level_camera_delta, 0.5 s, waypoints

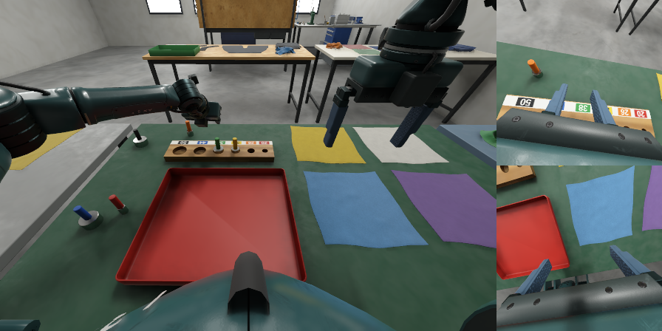R 201 172 253, 0 100 0, 100 0 0, 110. L -137 313 577, 6 70 71, 100 0 -9, 44. Base. Head 0 43. Camera 430, 0 68 73, 100 0 0

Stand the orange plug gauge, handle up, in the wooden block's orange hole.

R500500500 L382527579500490501504 B500500500
